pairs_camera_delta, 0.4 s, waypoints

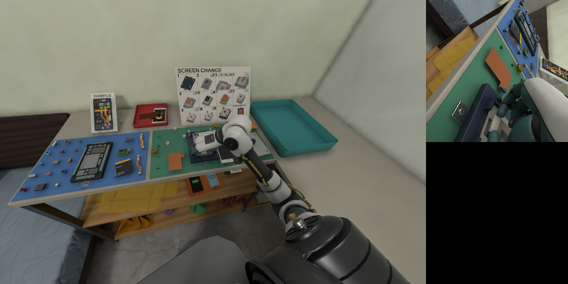R -42 44 627, -15 35 93, -98 9 -20, 10, tips 17 29 107, 18 64 108, 6 44 66, -10 42 59, -22 41 54. Base. Head -32 40. Camera 522, 7 -68 -73

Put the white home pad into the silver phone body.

position x=+0 y=+4 z=+7 rotation rx=-5.1 ry=-3.0 rz=-1.0 grip=-10 thumb thumb_x=+0 thumb_y=+3 thumb_z=-1 index index_x=+0 index_y=-4 index_z=-2 middle middle_x=+0 middle_y=+0 middle_z=+0 ring ring_x=-1 ring_y=+0 ring_z=+1 little little_x=+1 little_y=-1 little_z=+1 | base forward=+0 left=+0 turn_left=+0.0 | head pan=+0.2 tilt=+0.0
